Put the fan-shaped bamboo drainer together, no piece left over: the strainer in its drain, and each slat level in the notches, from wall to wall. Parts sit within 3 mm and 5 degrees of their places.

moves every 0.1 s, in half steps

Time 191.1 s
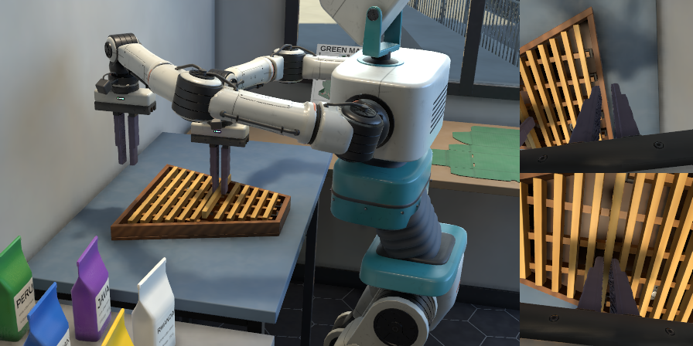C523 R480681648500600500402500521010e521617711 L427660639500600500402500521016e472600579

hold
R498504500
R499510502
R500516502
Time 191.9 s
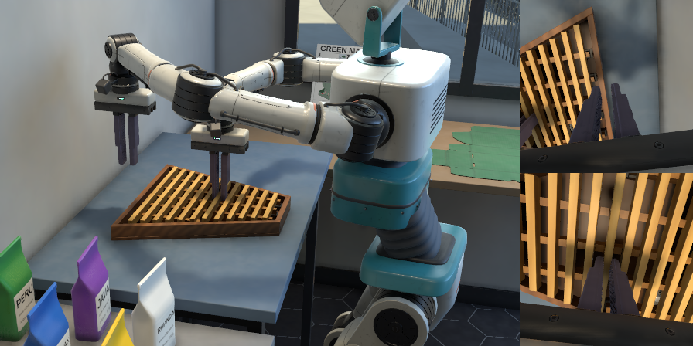C523 R480685648500600500402500521010e521620711 L427660638500600500402500521016e472600579

hold
hold
R500500500500500500510
R500500500500500500506
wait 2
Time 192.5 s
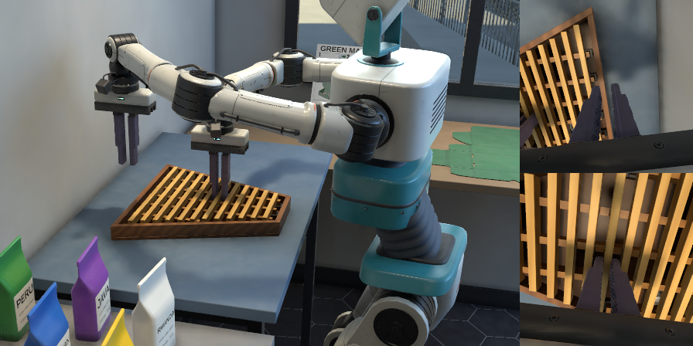C523 R480685648500600500402500521016e521620711 L427660638500600500402500521016e472600579

hold
hold
R498492500
R498478500
R502454501
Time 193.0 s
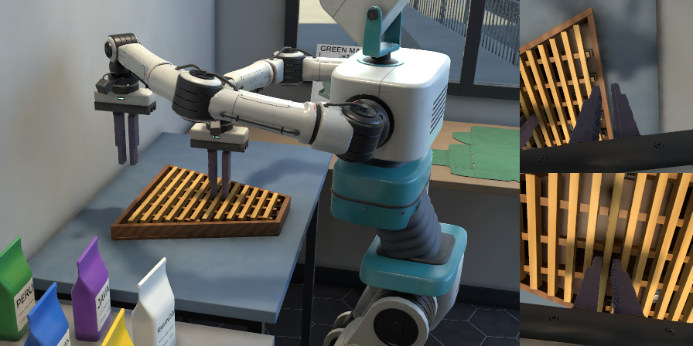C523 R479683648500600500402500521016e521619711 L427660639500600500402500521016e472600579

R509428502
R521414512
R540416522
R549432528
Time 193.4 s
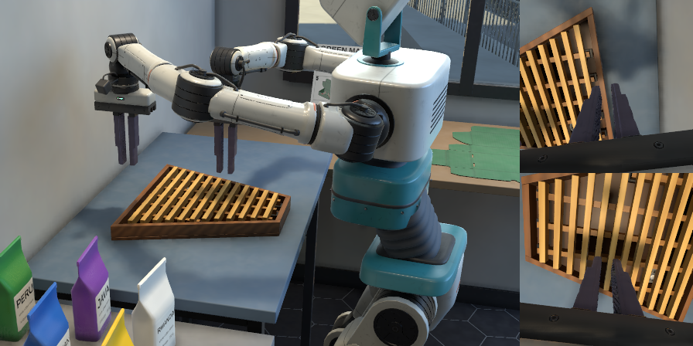C523 R484666651500600500402500521016e522610715 L427660638500600500402500521016e472600579

R549452526e519462539
R540470522e520460532
R526484515e513476520
R514492509e507492511
